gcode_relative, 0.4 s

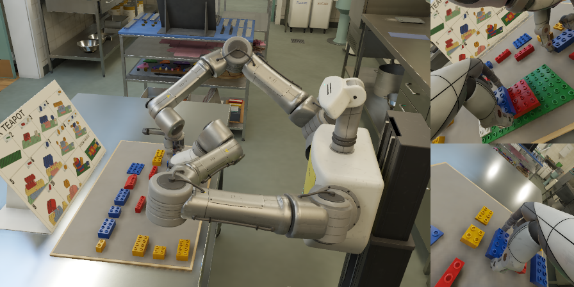R 615 -221 877, 1 0 -100, 10 -99 0, 41, tips 12 11 134, 16 90 136, 7 47 80, -11 43 72. L 528 -32 903, 1 1 -100, -100 -8 -1, 38, tips 13 -13 134, 17 -87 135, 7 -48 68, -11 -47 60. Base. Camera 242 1046 1702, 14 -85 -50, -98 -18 3

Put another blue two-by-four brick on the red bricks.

T1 G91 G1 X0.4 Y-0.1 Z0.5 A0.0 B0.0 C0.0 S23.8
T1 M100 (thumb) 0.3 17.1 -2.0
T1 M100 (index) 2.0 -17.5 -3.0
T1 M100 (middle) 0.0 -0.6 -3.0
T1 M100 (ring) 0.0 0.0 -3.7
T2 G91 G1 X0.3 Y0.5 Z-4.9 A0.0 B0.0 C0.0 S23.1
T2 M100 (thumb) 0.0 -0.1 0.1
T2 M100 (index) 0.0 -0.4 0.8
